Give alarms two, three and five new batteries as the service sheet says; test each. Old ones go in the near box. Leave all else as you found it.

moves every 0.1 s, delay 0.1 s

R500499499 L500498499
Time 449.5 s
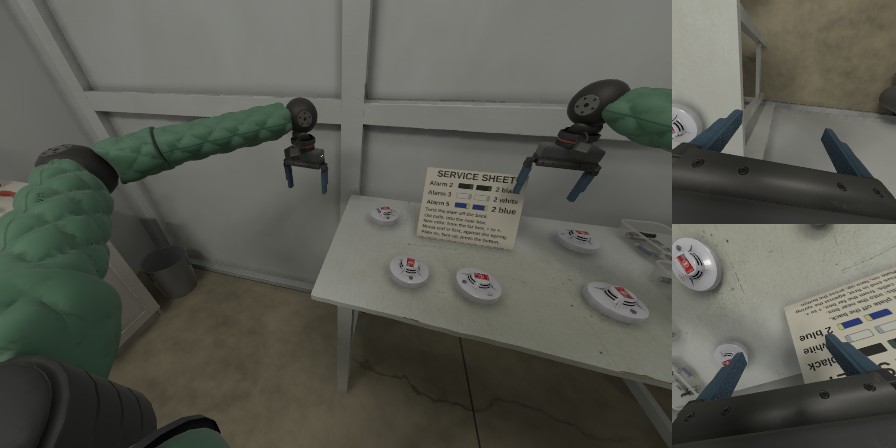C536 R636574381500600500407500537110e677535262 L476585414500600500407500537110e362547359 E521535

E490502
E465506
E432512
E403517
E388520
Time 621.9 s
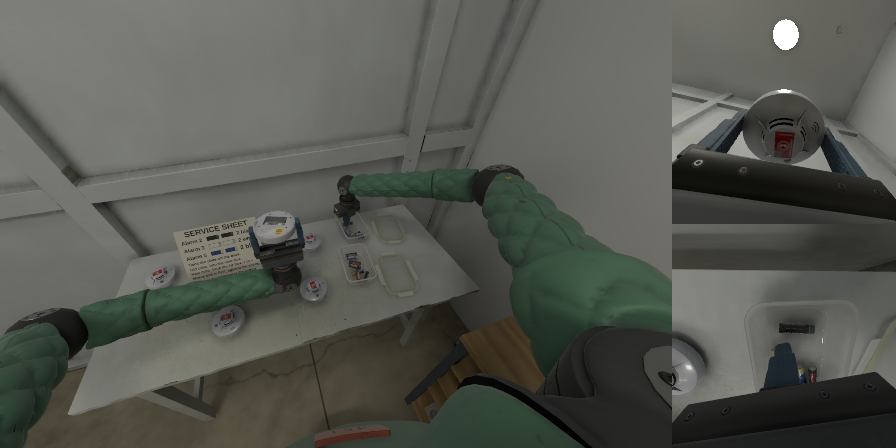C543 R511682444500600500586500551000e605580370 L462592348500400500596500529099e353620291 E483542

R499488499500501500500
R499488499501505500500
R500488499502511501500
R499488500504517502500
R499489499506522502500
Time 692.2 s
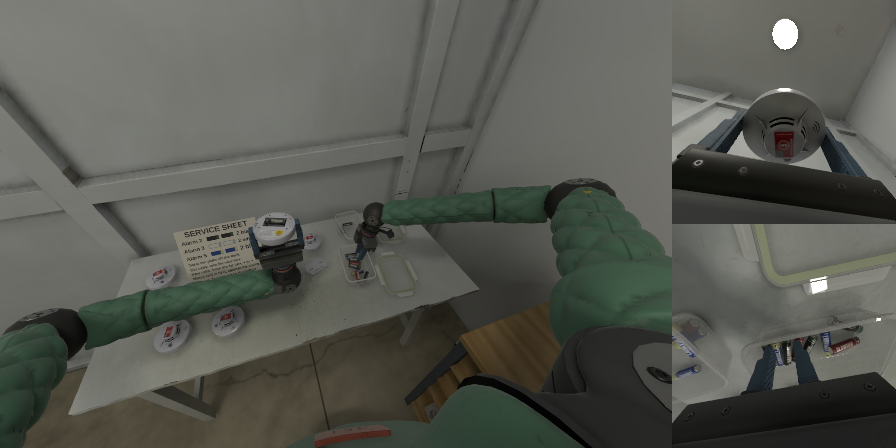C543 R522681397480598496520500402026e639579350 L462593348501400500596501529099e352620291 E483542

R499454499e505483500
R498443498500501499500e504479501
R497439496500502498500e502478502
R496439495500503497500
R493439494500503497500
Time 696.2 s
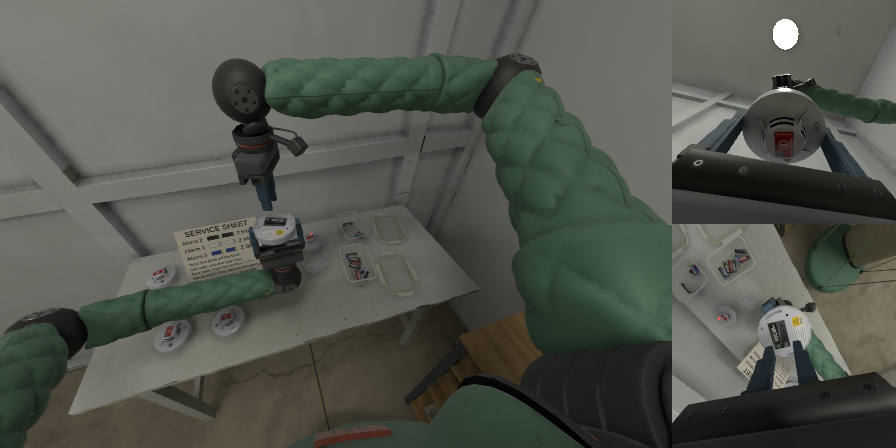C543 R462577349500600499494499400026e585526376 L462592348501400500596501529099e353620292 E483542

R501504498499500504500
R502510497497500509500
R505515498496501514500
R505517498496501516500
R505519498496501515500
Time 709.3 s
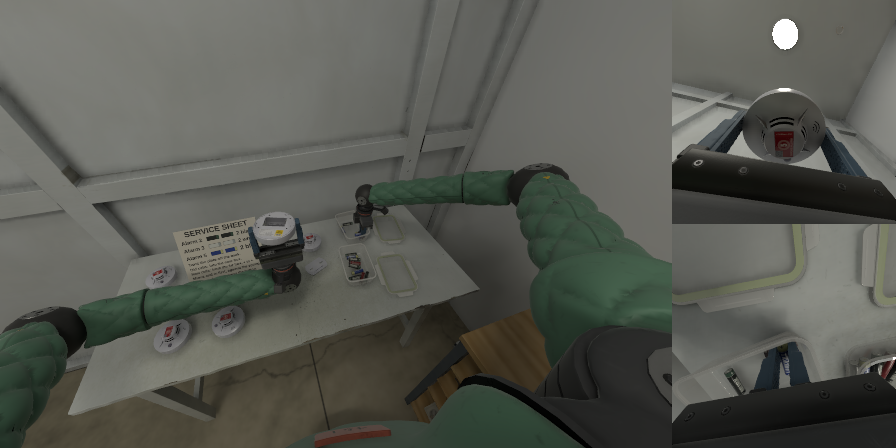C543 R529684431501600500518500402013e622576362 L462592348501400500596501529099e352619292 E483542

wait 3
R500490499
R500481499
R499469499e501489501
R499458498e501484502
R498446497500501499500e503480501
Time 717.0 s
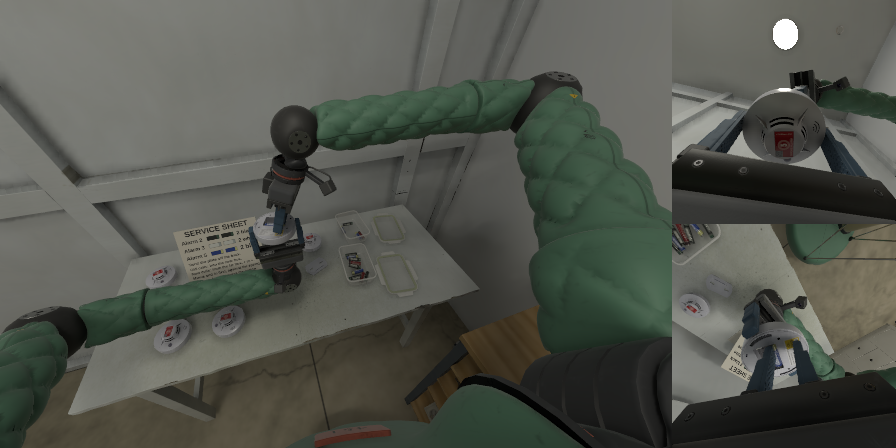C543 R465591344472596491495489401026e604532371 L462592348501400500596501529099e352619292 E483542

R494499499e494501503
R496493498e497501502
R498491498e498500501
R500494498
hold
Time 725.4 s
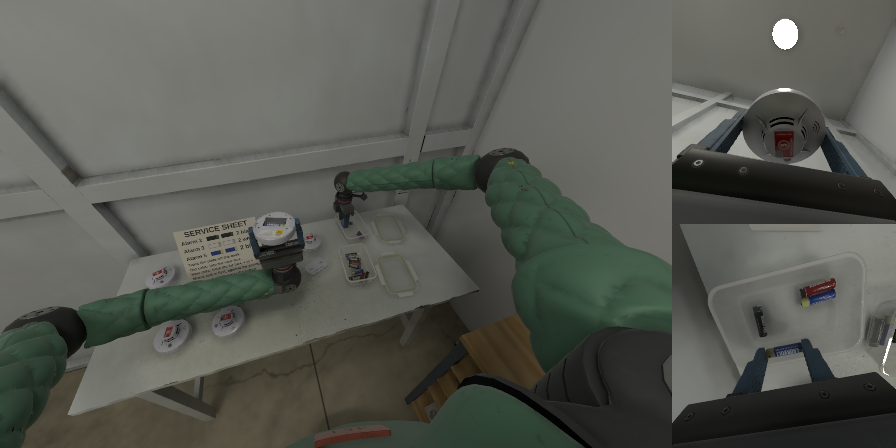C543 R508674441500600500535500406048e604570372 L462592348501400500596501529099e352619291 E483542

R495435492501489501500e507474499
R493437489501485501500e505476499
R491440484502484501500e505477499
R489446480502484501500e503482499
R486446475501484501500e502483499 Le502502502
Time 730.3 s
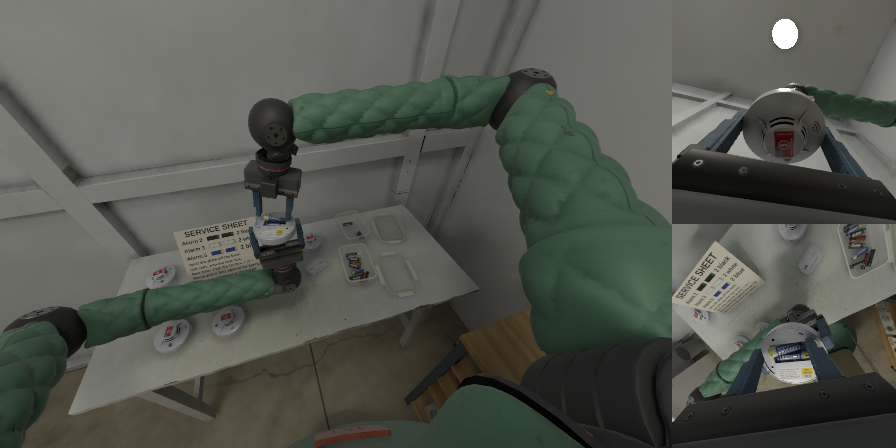C543 R461590354482598500598518495059e595531375 L462592348501400500596501529099e352619292 E483542

R502485498
R501490498
hold
hold
hold
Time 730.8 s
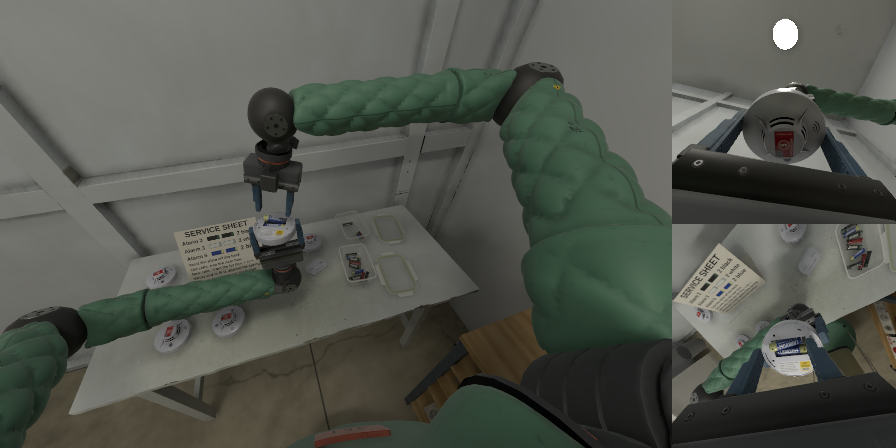C543 R462587354482598500598518495059e595529374 L462593348501400500596501529099e353619292 E483542

hold
R496499498500500493460
R493500497500500487460
R489500496499500484460
R489499497499500484462
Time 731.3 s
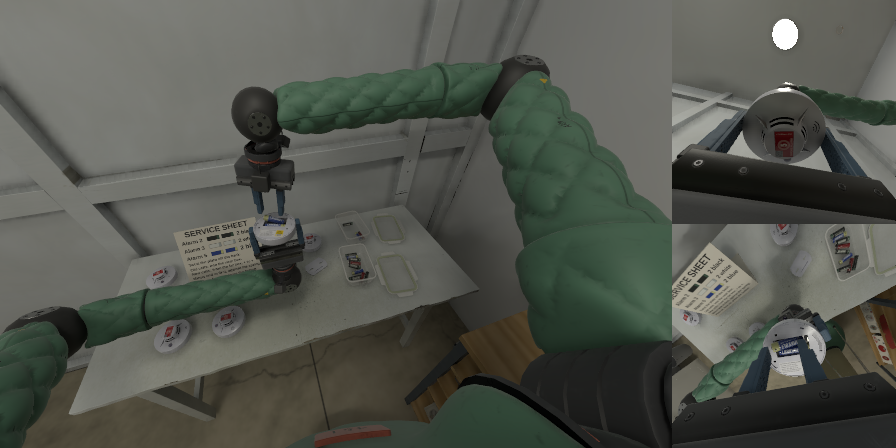C543 R460587353494600499600506495027e588526375 L462593348501400500596501529099e352619292 E483542

R490499497499500484500e458486504
R492499496500500485500e458487502
R492498496500500485500
R493499497499500486500
R498503498500500491500
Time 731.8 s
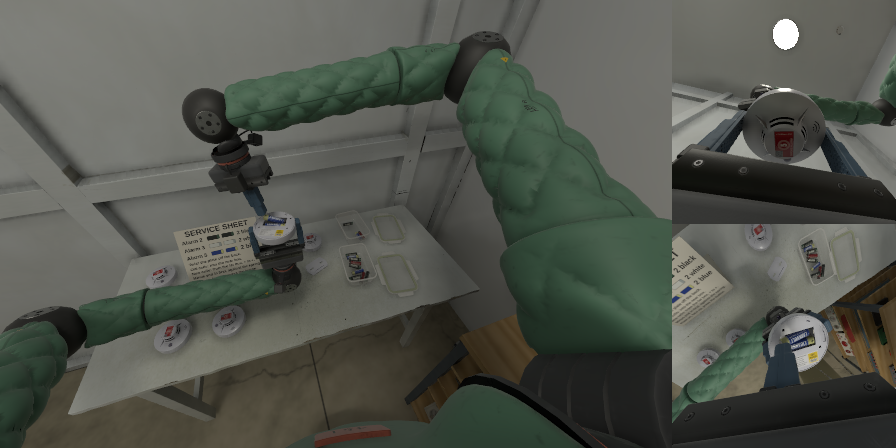C543 R455587352522597498597478495000e567518377 L462592348500400500596501529099e353619292 E483542

R504506498
R508506499500500499500
R509505499
R507505499
R507505499
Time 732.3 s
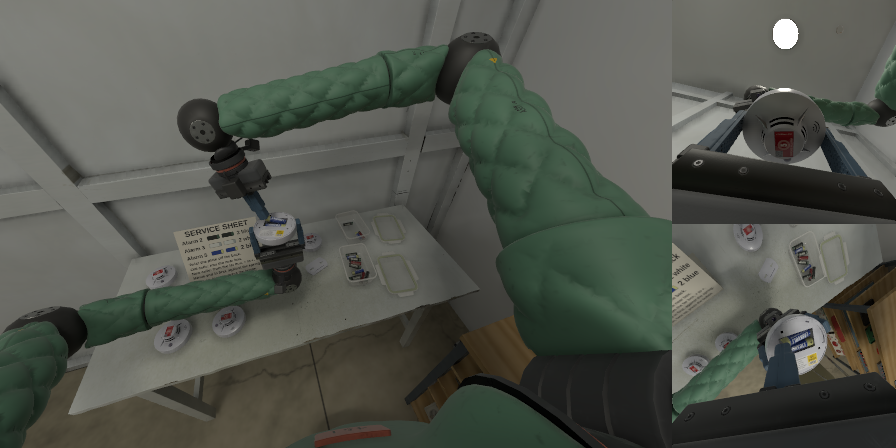C543 R457590352528596497596472495000e563518377 L462592348501400500596501529099e353619292 E483542

R506504498
R506503498
R507502498
R507501499
R505496499
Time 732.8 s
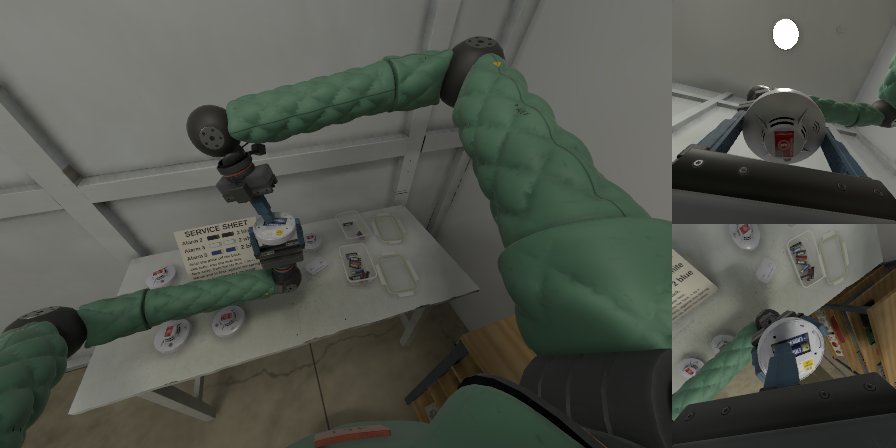C543 R460592352528596497596472495000e566520377 L462592348501400500596501529099e353619292 E483542

R503492499
R502492499
hold
hold
hold
R500489499500500500540e499495499
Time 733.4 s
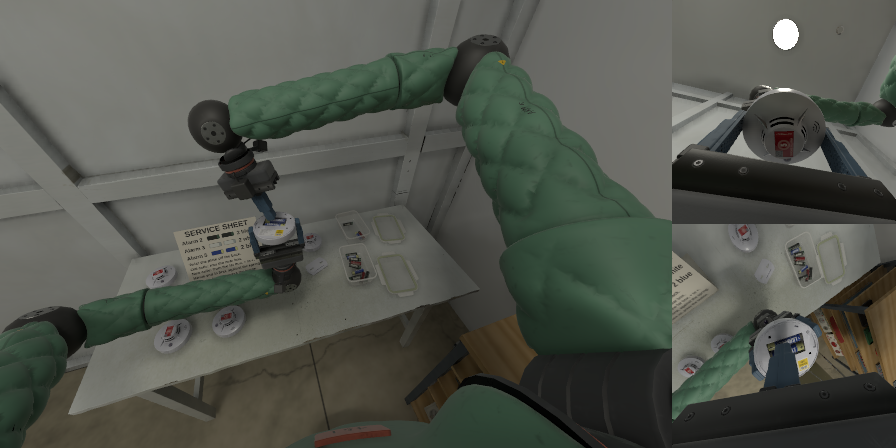C543 R461590352528596497596472495000e567519377 L462592348501400500596501529099e353619292 E483542

R502480501500500501540
R507485511501503502540
R515499523501506502540
R522515538500509503538
R527528547500512504500e536526501
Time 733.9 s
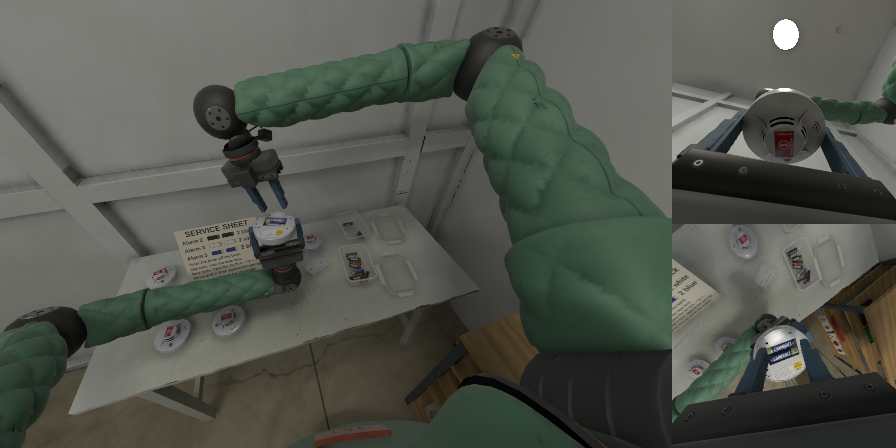C543 R463586357526596497596474491053e573517376 L462592348500400500596501529099e353619293 E483542

R528536548501514505500e535528500
R525538543502514505500e529529500
R520542536503514505500e524530500
R515547530503514505500e517532501
R511552521503513504500e510534502
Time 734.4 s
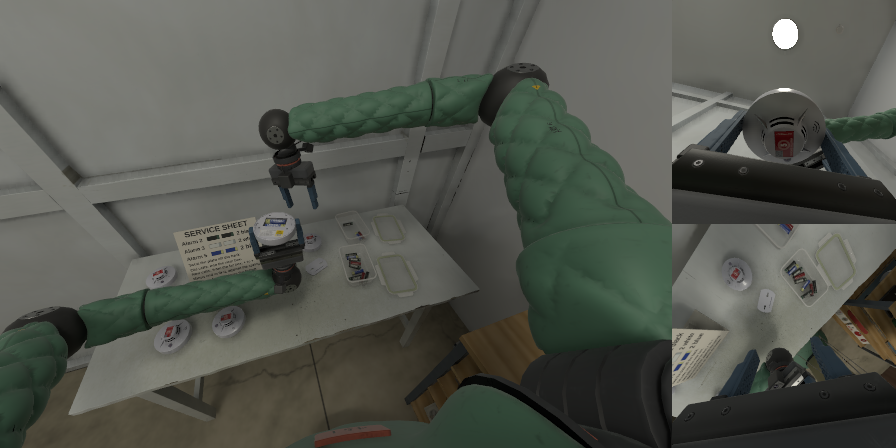C543 R476606381517598493593482467072e591531375 L462592348501400500596501529099e352619292 E483542

R507557516503513504500e508533502
R504561509503513505500e504534502
R501563504503514505500e498536503
R499566500504514504500
R498564499504513504500
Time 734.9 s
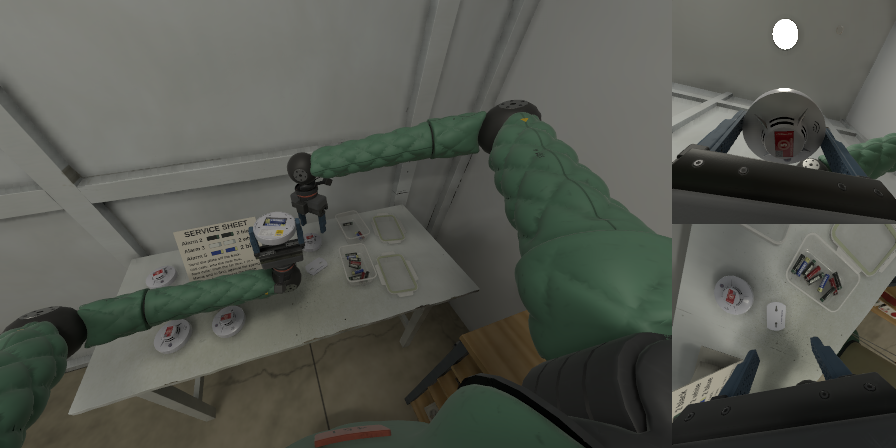C543 R480638389507600494582491444072e597548375 L462593348501400500596501529099e353619292 E483542

R498560498503512503500e492537502
R498548499503511503500
R498533499503508503500
R499520499502506502500
R499508499
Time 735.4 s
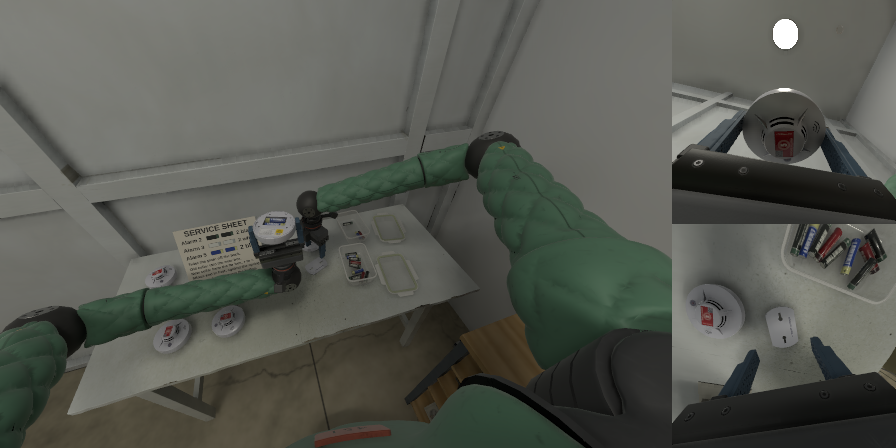C543 R480666389501600499569499427072e596563375 L462592348501400500596501529099e352619292 E483542

hold
hold
hold
R500499499
hold
hold
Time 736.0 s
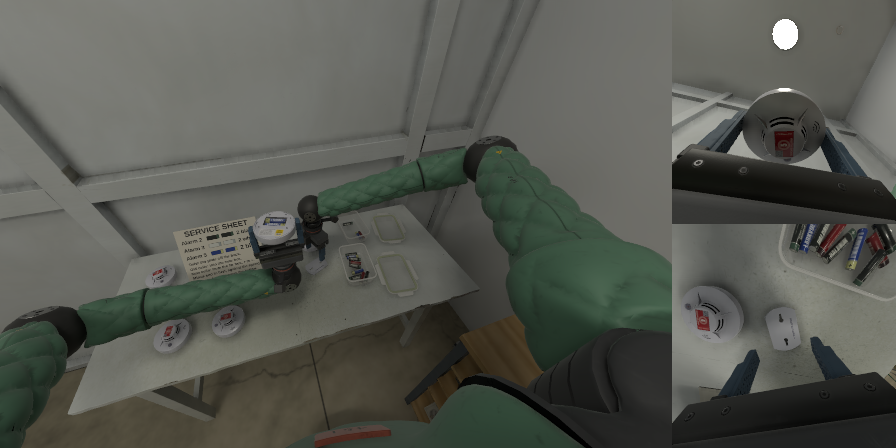C543 R479669390500600499567500426072e595565376 L462592348501400500596501529099e352619292 E483542

hold
hold
hold
R500507499
R500518499501500500500
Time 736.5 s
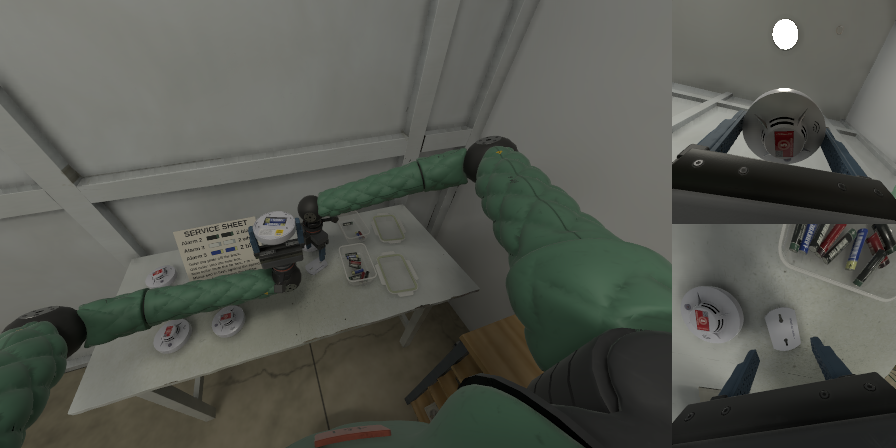C543 R479669390500600499567500426072e595565376 L462592348501400500596501529099e352619292 E483542

R500527499e489518501
R500531499501501500500e488518501
R500530499e487518501
R500526498
R499516499
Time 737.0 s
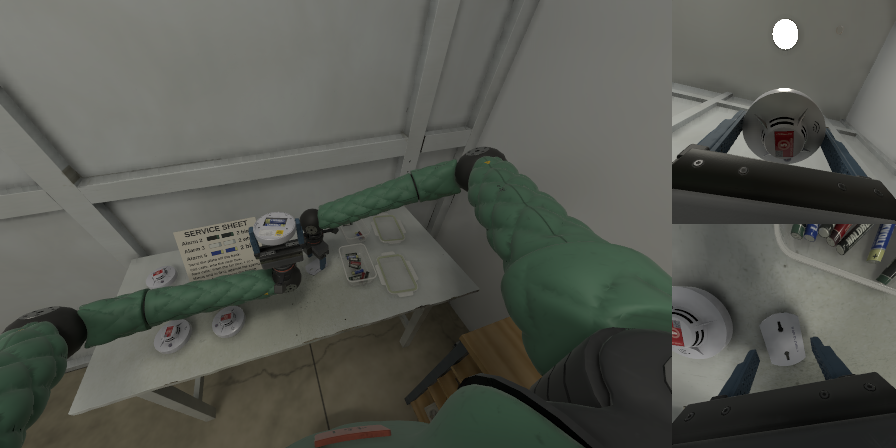C543 R479684390500600500566500425072e592572376 L462592348501400500596501529099e352619292 E483542

R500508499
hold
hold
hold
R499499499500500500460
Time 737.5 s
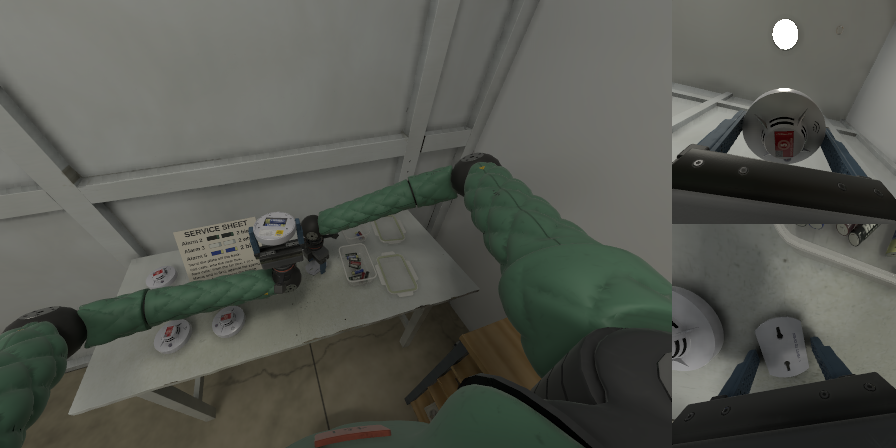C543 R479689390500600501566500425072e591575375 L462592348501400500596501529099e352619292 E483542

R499499499500500500460
R500499499500500500460
R500498499500500500490
R500498499500500500490
R500499499500500500490
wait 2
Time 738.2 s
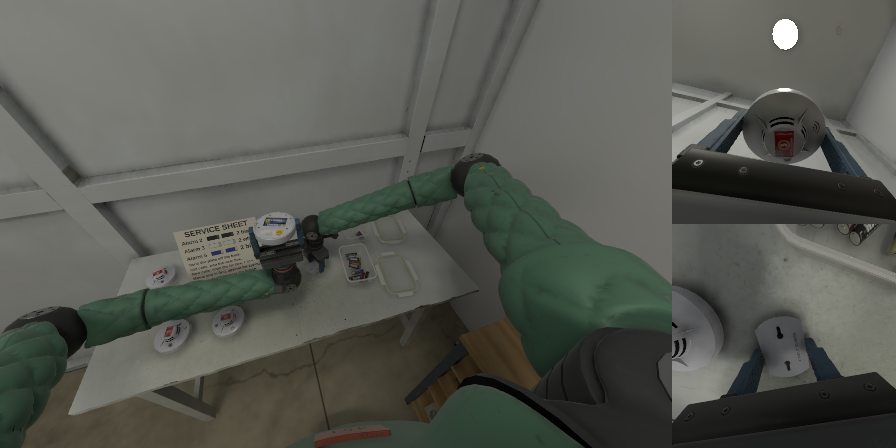C543 R479689390500600500566500425057e591576375 L462592348501400500596501529099e352619292 E483542

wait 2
R500490499
R500479499
R500464499500501500500
R499453498e504477502
R499443498500502500500e504471502
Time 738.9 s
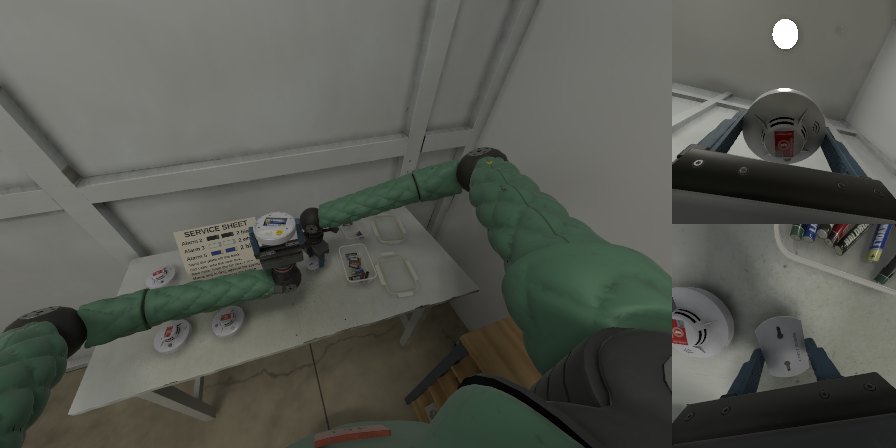C543 R479678389500600500566501425057e594572375 L462592348501400500596501529099e352619292 E483542

R499437497500503500500e505470501
R499434497500504499500
R498434496499504499500
R498434496499503500500e502471499
R498435496500503500500
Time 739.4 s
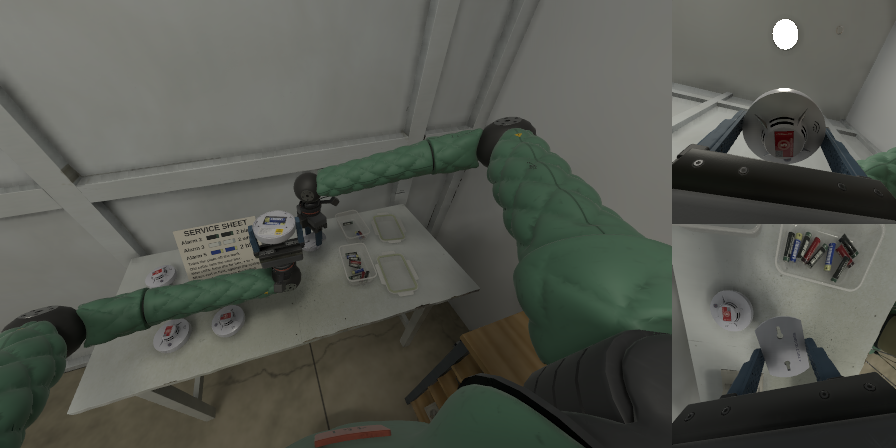C543 R479644389500600500561500421057e599554375 L462591348501400500596501529099e352619292 E483542

R497436494500503500500
R497439493499504499500e498476499
R496440493499504499500e496474499
R495441492500503500500e496474498
R495442490500503500500e495476498
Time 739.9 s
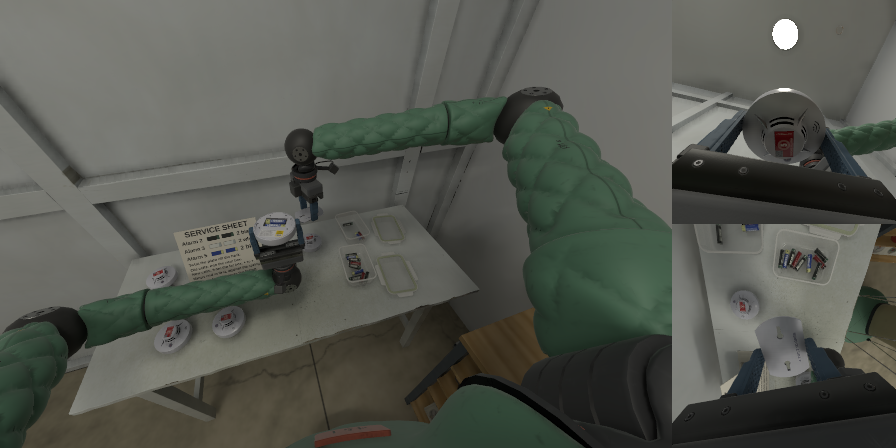C543 R477613386500600500556500417057e601539373 L462593348501400500596501529099e352619292 E483542

R495444489500503500500e494477498
R494449487500504500500e491479499
R492452484500504499500e491479499
R490454481500503500500e487479499
R488462477499503500500
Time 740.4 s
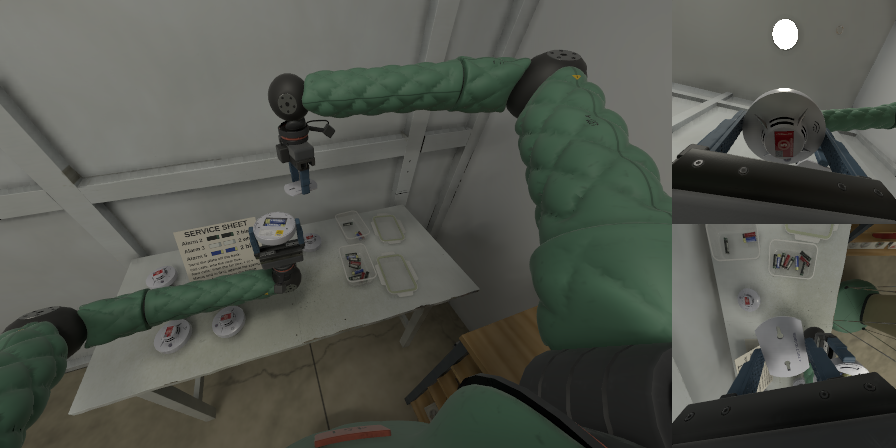C543 R474585380500600500550500414057e600524371 L462592348501400500596501529099e352619292 E483542

R484471469499503500500
R481484461500503499500
R475496451500503500500e469492507
R473506446500503500500e465494508
R475511449e465498508
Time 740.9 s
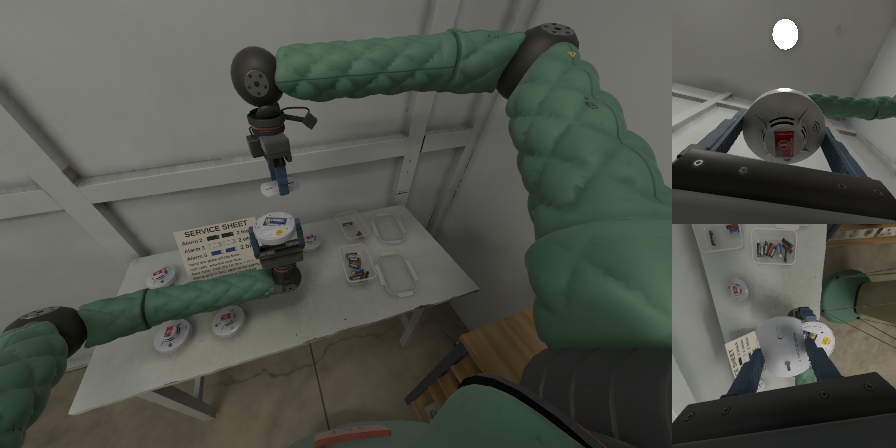C543 R464576360500600500545500411057e591515372 L462592348501400500596501529099e352619292 E483542

R480513460499501500500e470503507
R490514478
R497514491
R501508498
hold
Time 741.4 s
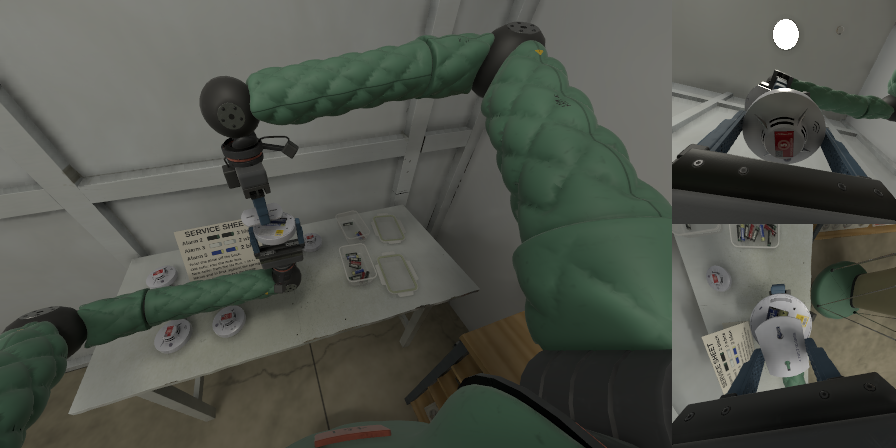C543 R457583346501600499544499410057e579515374 L462592348500400500596501529099e353619292 E483542

hold
hold
hold
hold
hold
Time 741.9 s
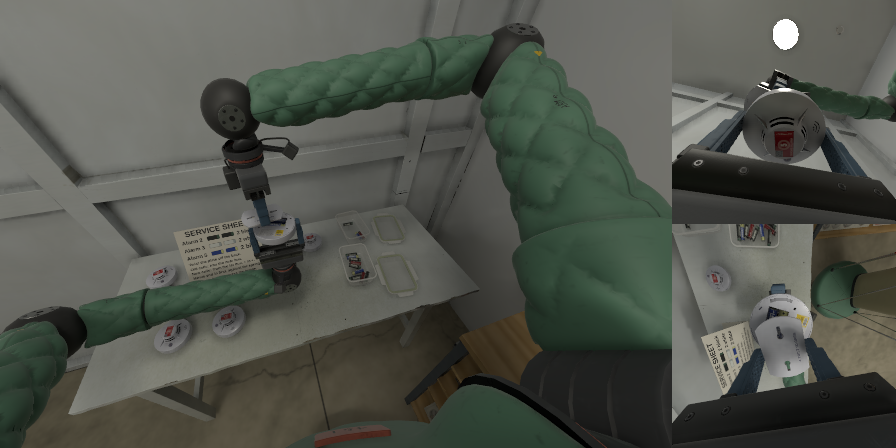C543 R457583346501600499544499410057e579515375 L462592348501400500596501529099e353619292 E483542

R501499499
hold
hold
R501499499
hold
hold
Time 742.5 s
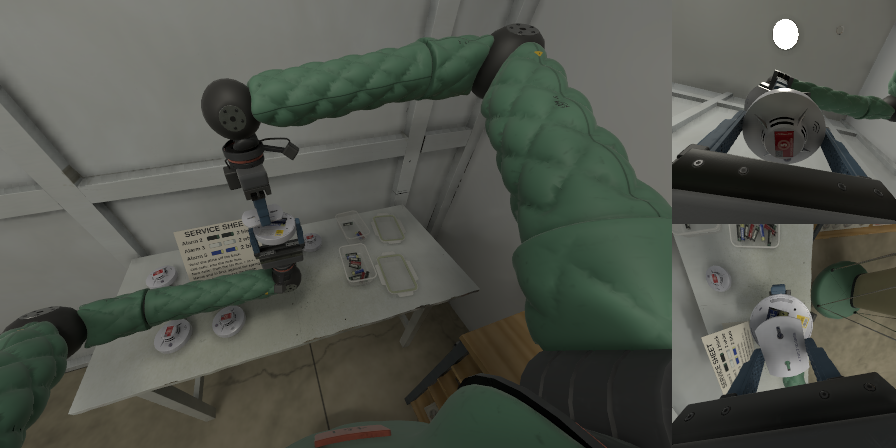C543 R458583346501600499544499410057e579515375 L462592348501400500596501529099e353619292 E483542

hold
R507506501
R512513504
R512516504
R508515502
R504512501
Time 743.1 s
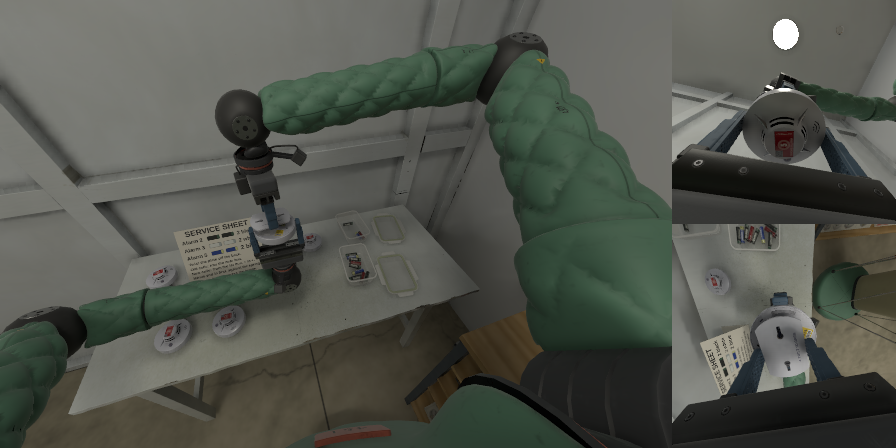C543 R461588348500600499544499410057e583519375 L462592348501400500596501529099e353619292 E483542

R501507499500501499500e499505502
R500503498500504499500e496501501
R500501498501509500500
R501500498501514500500
R501500499500517499500
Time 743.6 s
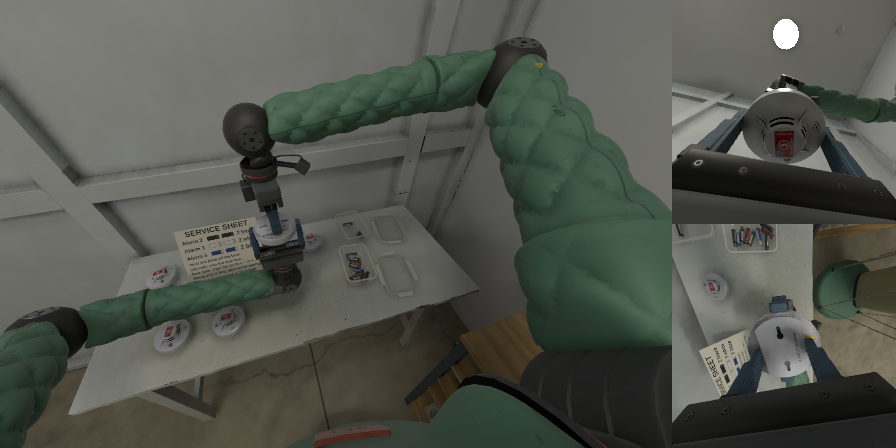C543 R462592348501600499538499408057e583520375 L462593348500400500596500529099e353619292 E483542

R501500500500518499500
R501500499500518500500
R501500499501518500500e499499500
R500500499501517499500
R500500499500514499500
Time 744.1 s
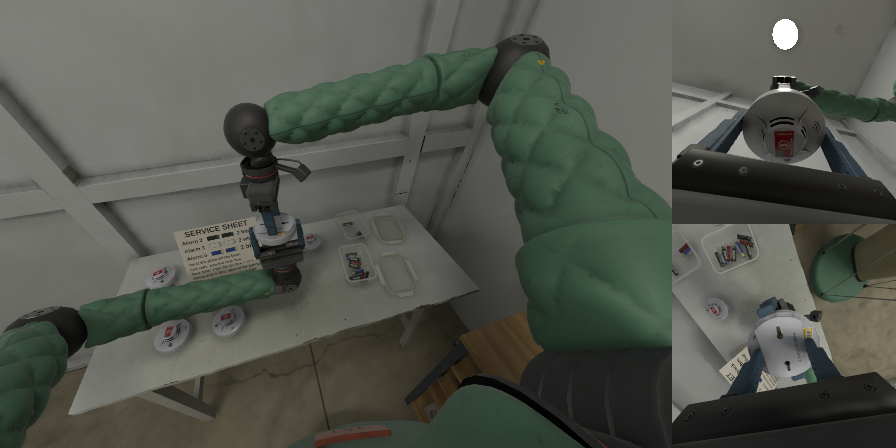C543 R462592348500600499507499400057e583518374 L462593348501400500596501529099e353619292 E483542

R501500499500511499500
hold
R501499499501502500500
R501497499501500500500
R500495499500499500500
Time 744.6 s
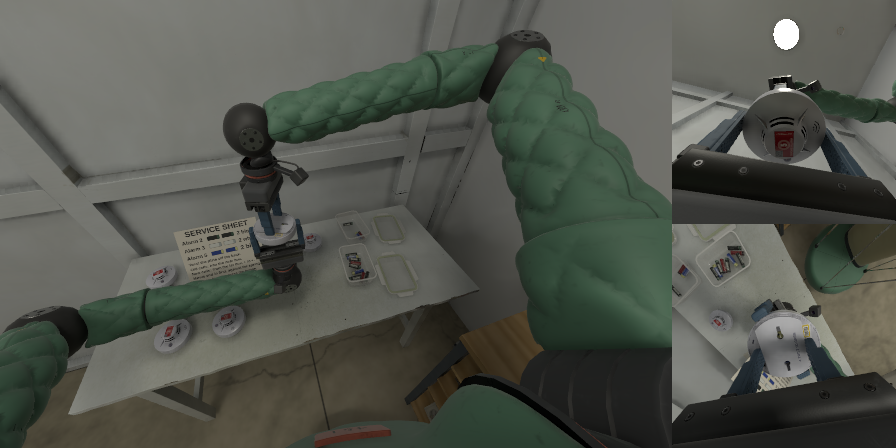C543 R462592348501600499493499400057e583517374 L462593348500400500596500527099e353619292 E483542

hold
hold
hold
R501499499501500500515
R501500499
R501498499
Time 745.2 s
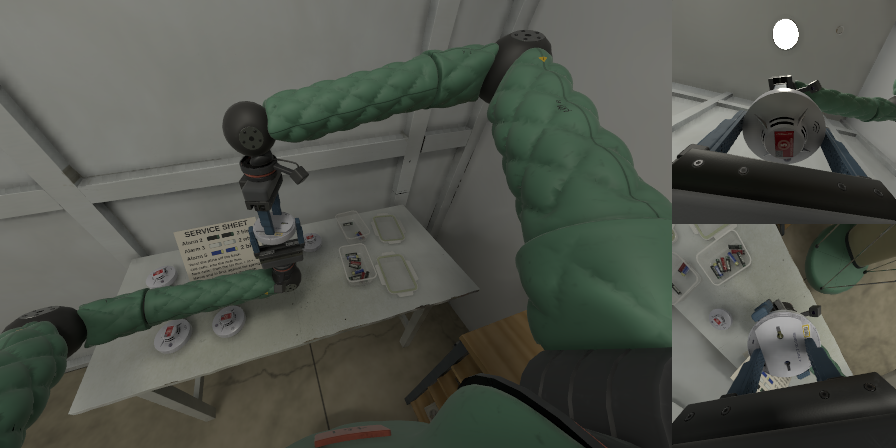C543 R462592348501600499494499400057e583517374 L462592348501400500596501529099e353619292 E483542

R501495499
R500488498e498495499
R500481498e500493498
R500472499e500489496
R501468499 L500498500
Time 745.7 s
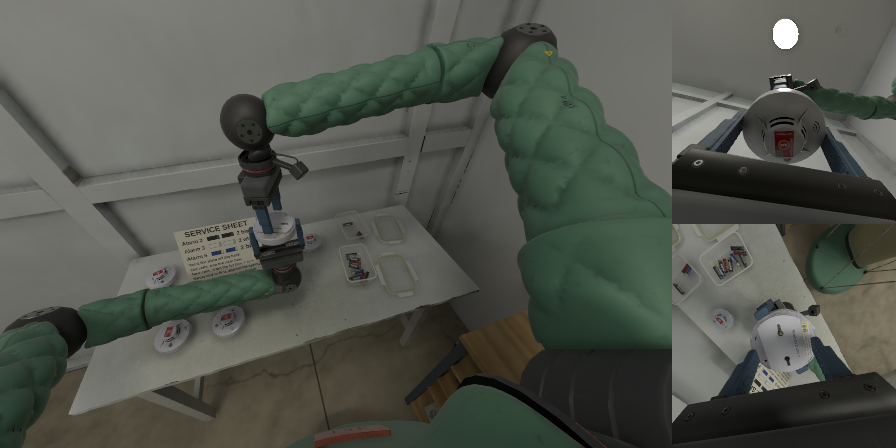C543 R462588348501600500494500400072e584514373 L462592348501400500596501529099e353619292 E483542

R501469499 L498497508496500498500
R500476499501500501500 L495498518491499496500
R500487499 L492498527486498494500
R500495499500500500500 L490498534482498493500e504506499
L488502542478498492500e505506500
